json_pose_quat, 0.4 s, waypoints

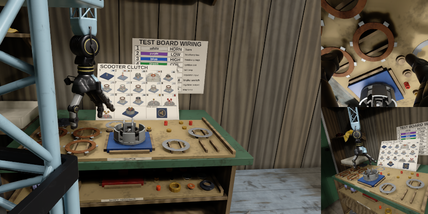R 555 115 90, 0 0 -100, 97 -26 0, 124, tips 0 -74 176, 30 122 159, 0 73 178, -30 123 159. Camera -281 -303 405, 95 15 -28, 16 -99 4
{"arm": {"position": [0.555, 0.115, 0.090], "rotation": [0.002, -0.794, -0.608, 0.001], "gripper": 0.124, "thumb": [0.000, -0.074, 0.176], "index": [0.030, 0.122, 0.159], "middle": [0.000, 0.073, 0.178], "ring": [-0.030, 0.123, 0.159]}}

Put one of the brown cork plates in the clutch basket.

{"arm": {"position": [0.556, 0.121, 0.084], "rotation": [-0.002, -0.806, -0.592, -0.002], "gripper": 0.126, "thumb": [0.000, -0.075, 0.176], "index": [0.030, 0.126, 0.156], "ring": [-0.030, 0.126, 0.156]}}
